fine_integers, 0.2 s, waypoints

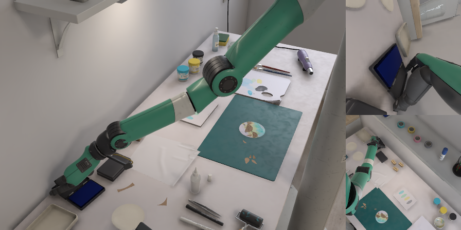R 152 798 15, 54 40 -74, -59 81 1, 74, tips 20 -7 153, 21 120 154, 9 54 93. Camera -807 726 967, 76 -24 -60, -30 -95 0
15249,79774,1516,-7466,23147,2995,7409,1971,-711,15262,2100,12033,15430,863,5443,9308

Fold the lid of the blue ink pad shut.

15244,79785,1591,-7448,23155,3048,7151,2081,-497,15341,2097,11943,15532,863,5443,9108
